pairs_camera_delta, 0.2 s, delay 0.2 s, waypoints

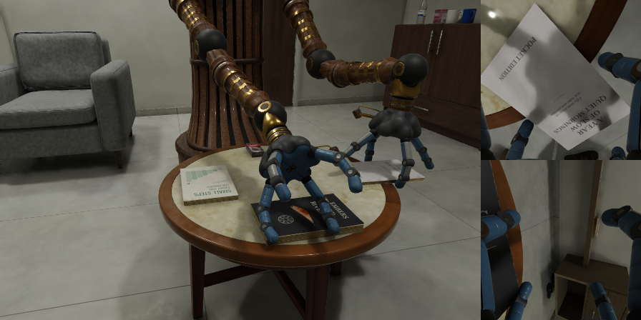R 129 94 585, 20 70 -69, -64 -44 -63, 159, tips 0 -89 179, 90 0 179, 0 90 179, -89 1 179. L 416 27 931, -9 93 37, -13 -38 92, 148, tips 0 84 179, 146 0 157, 0 -84 179, -146 0 157. Camera 813, -1 -92 -38

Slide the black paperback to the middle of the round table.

R: position x=+0 y=+6 z=+2 rotation rx=+0.2 ry=+0.0 rz=-0.1 grip=+1 thumb thumb_x=+0 thumb_y=-1 thumb_z=+0 index index_x=+0 index_y=+0 index_z=+0 middle middle_x=+0 middle_y=+0 middle_z=+0 ring ring_x=-1 ring_y=-1 ring_z=+0 | L: position x=+0 y=+0 z=+1 thumb thumb_x=+0 thumb_y=+0 thumb_z=+0 index index_x=-1 index_y=+0 index_z=+1 middle middle_x=-1 middle_y=+0 middle_z=+0 ring ring_x=+1 ring_y=+0 ring_z=+1
